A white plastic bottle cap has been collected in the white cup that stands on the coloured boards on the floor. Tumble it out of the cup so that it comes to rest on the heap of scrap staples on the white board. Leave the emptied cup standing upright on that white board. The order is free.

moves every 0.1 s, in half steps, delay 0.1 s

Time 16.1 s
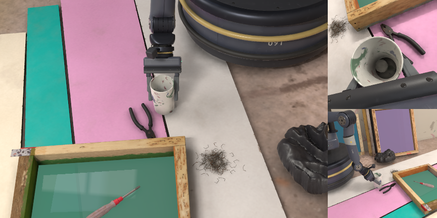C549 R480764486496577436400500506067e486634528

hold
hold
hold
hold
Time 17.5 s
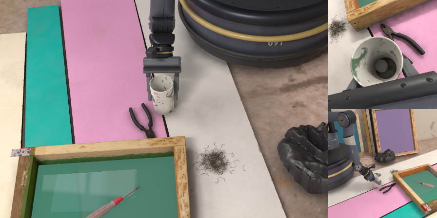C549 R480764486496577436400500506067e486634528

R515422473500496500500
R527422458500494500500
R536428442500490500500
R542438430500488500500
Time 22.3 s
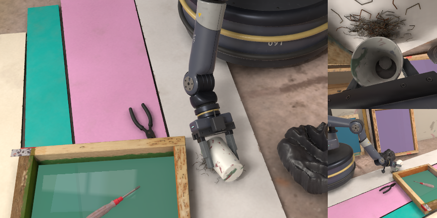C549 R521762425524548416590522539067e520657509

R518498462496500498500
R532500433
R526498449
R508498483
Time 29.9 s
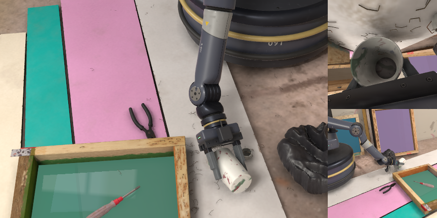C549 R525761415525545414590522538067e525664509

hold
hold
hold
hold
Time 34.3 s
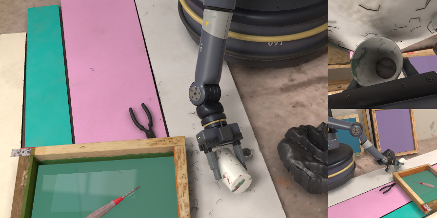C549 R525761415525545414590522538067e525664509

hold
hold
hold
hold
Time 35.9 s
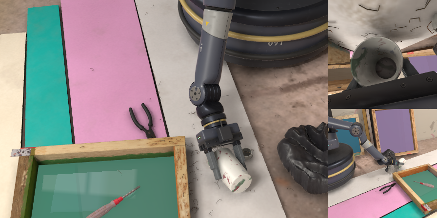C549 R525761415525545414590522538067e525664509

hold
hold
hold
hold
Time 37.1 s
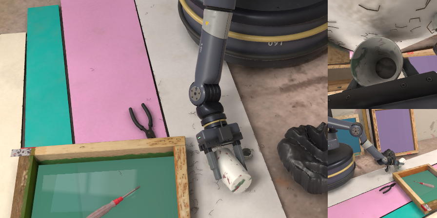C549 R525761415525545414590522538067e525664509

hold
hold
hold
hold
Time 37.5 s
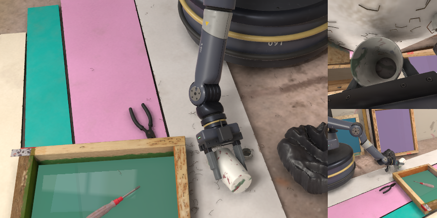C549 R525761415525545414590522538067e525664509

hold
hold
hold
hold
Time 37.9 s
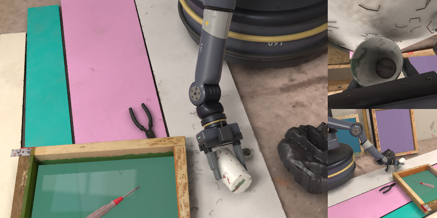C549 R525761415525545414590522538067e525664509

hold
hold
hold
hold
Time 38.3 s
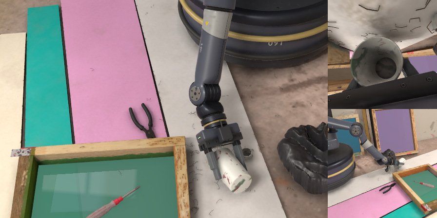C549 R525761415525545414590522538067e525664509

hold
hold
hold
hold
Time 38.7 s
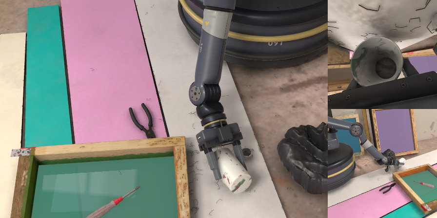C549 R525761415525545414590522538067e525664509

hold
hold
hold
hold
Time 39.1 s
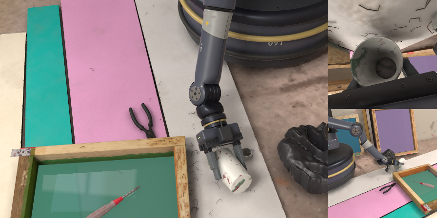C549 R525761415525545414590522538067e525664509

hold
hold
hold
R499480503492500496500
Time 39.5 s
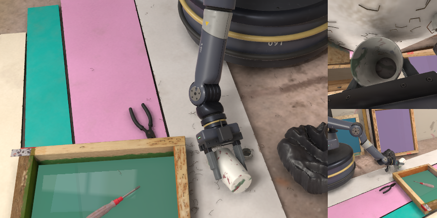C549 R525761415525545414590522538067e525664509

R498460508484500491500
R493448514478500488500
R490444517473500489500
R489444519472500487500
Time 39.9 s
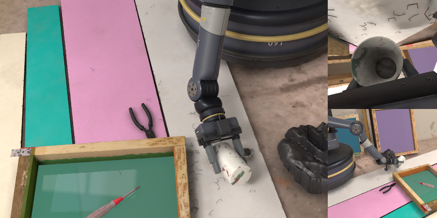C549 R525756416527537411591521536067e522660508

R488446522472500487500
R488452525472500487500
R490456524472500487500
R488464522475500488500
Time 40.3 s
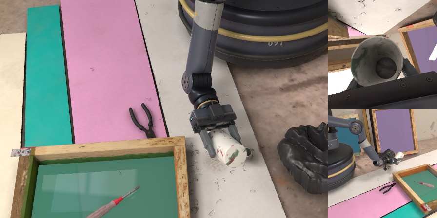C549 R522743422529513405593519531067e518658509

R491470518476500490500
R495478513479500490500
R495486511486500493500
R497494507492500496500
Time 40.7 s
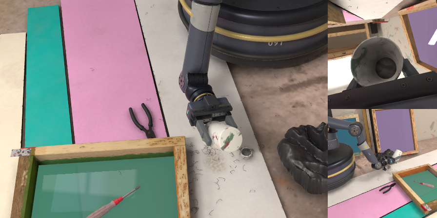C549 R520736426529494405595516528067e516661511

hold
hold
hold
hold
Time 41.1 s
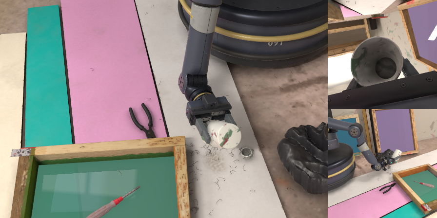C549 R520735426529490405595515527067e516663512

hold
hold
hold
hold
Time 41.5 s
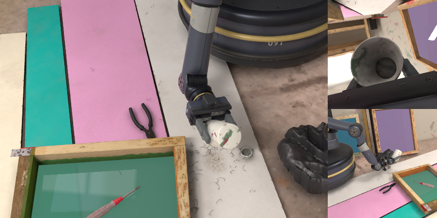C549 R520735426529490405595516527067e516663512

hold
hold
hold
hold
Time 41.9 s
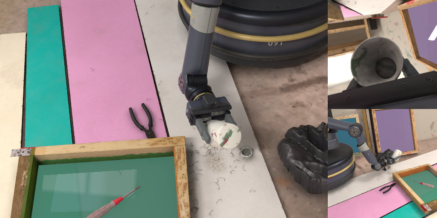C549 R520735426529490405595516527067e516663512

hold
hold
hold
hold
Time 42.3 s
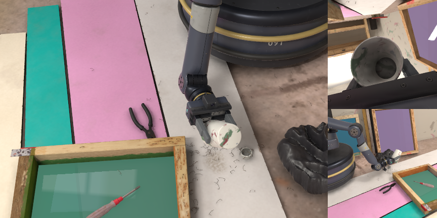C549 R520735426529490405595516527067e516663512

hold
hold
hold
hold
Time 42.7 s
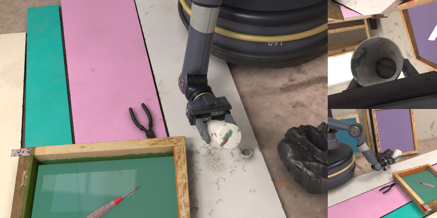C549 R520735426529490405595516527067e516663512

hold
hold
hold
hold
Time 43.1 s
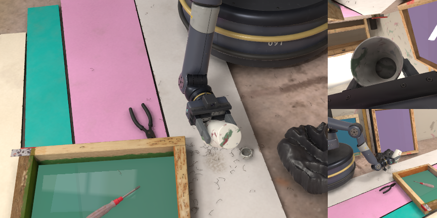C549 R520735426529490405595516527067e516663512

hold
hold
hold
hold
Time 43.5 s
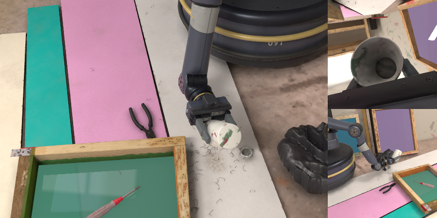C549 R520735426529490405595516527067e516663512

hold
hold
hold
hold
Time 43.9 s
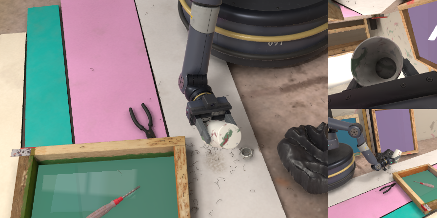C549 R520735426529490405595516527067e516663512

hold
hold
hold
hold
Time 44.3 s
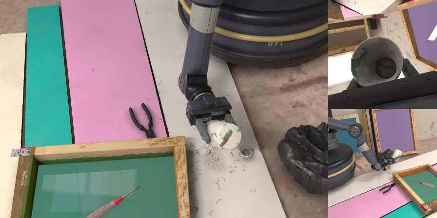C549 R520735426529490405595516527067e516663512

hold
hold
hold
hold
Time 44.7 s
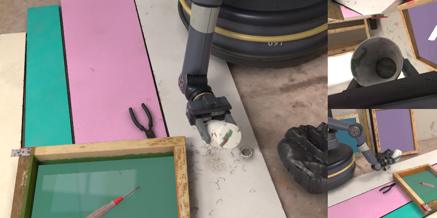C549 R520735426529490405595516527067e516663512

hold
hold
hold
hold
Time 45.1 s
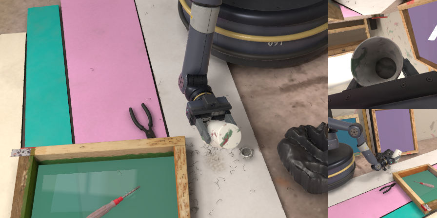C549 R520735426529490405595516527067e516663512

hold
hold
hold
hold
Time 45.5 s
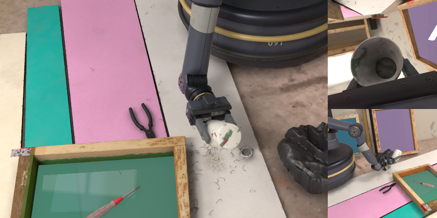C549 R520735426529490405595516527067e516663512

hold
hold
hold
hold
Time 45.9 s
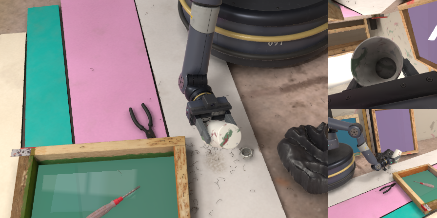C549 R520735426529490405595516527067e516663512

hold
hold
hold
hold
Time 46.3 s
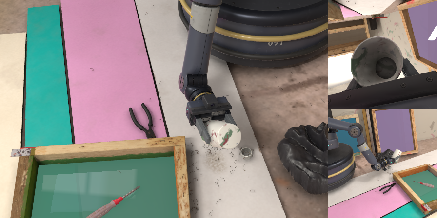C549 R520735426529490405595516527067e516663512

hold
hold
hold
hold
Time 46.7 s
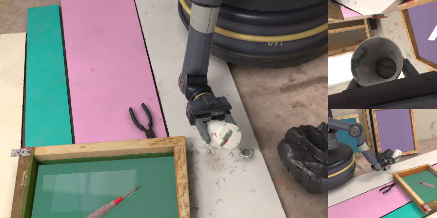C549 R520735426529490405595516527067e516663512

hold
hold
R492500520508496509500
R484502540516494520500
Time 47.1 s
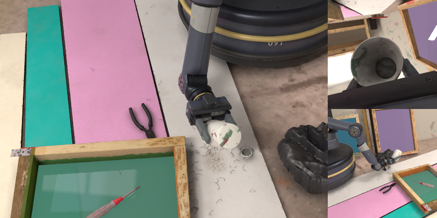C549 R520735426529490405595516527067e516663512

R480504552521490524500
R480508557525490527500
R479508558526490528500
R477508559525488529500
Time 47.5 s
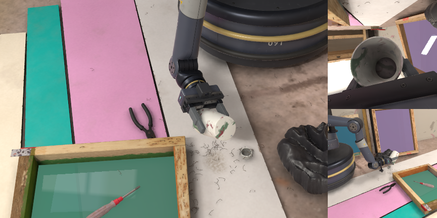C549 R516736436534510406590527535067e507650513

R475510560525488527500
R476512562526490528500
R478512561526490528500
R475514560525490527500
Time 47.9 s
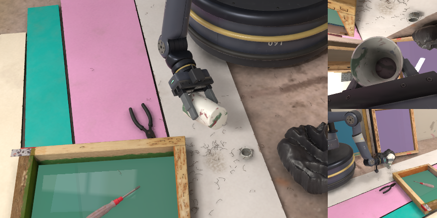C549 R511738449536534413579537548067e500636516

R474514561525490527500
R474516561525490529500
R474516561525490529500
R474518561525490527500
